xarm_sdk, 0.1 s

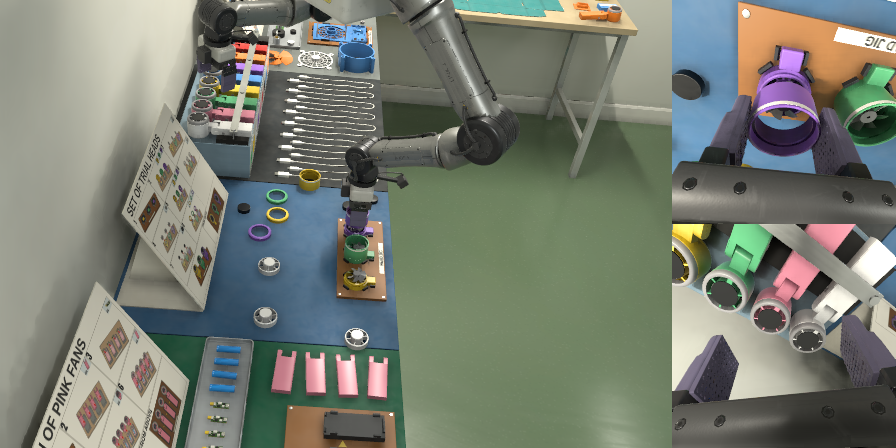R 150 -261 247, 0 -7 -100, -7 99 -7, 94. L 38 217 70, 0 0 -100, 63 78 0, 55. Base. Camera 1015 1210 1182, -52 -57 -64, -78 62 9
right.set_servo_cartesian([150.2, -261.2, 247.1, -175.8, -0.1, -176.0])
right.set_gripper_position(850)
left.set_servo_cartesian([38.0, 216.9, 70.0, 180.0, -0.2, 140.9])
left.set_gripper_position(501)
base.move(0.0, 0.0, 0.0)

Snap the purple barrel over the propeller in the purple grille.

left.set_servo_cartesian([38.0, 216.9, 67.0, 180.0, -0.2, 140.9])
left.set_gripper_position(413)
base.move(0.1, 0.0, 0.0)
